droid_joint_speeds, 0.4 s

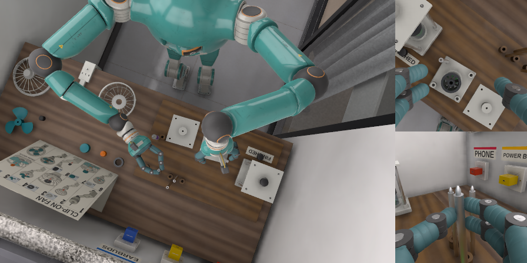R joints 118 62 -106 105 -55 -29 -118, 644 8 160, 62 78 -7, 78 -62 0, 5, tips 0 -12 145, 12 9 147, -12 10 147. L joints 146 69 -84 92 -79 101 -13, 554 205 315, 31 14 -94, 40 -91 0, 71, tips 0 45 146, 12 -44 147, -12 -43 146. Torso joints 371. Base. Camera 542 138 1086, -7 -1 -100, -20 98 0

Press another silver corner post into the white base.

[0.47, -0.04, -0.28, 0.69, 0.80, -0.48, -0.59, 1.00, 0.000, 0.000, 0.000, 0.000, 0.000, 0.000, 0.000, 0.000, 0.000, 0.04, 0.00, -0.03, -0.01, 0.01, -0.01, -0.01, 0.43, 0.000, 0.000, 0.000, 0.000, 0.000, 0.000, 0.000, 0.000, 0.000, -0.005, 0.000, 0.000, 0.000]
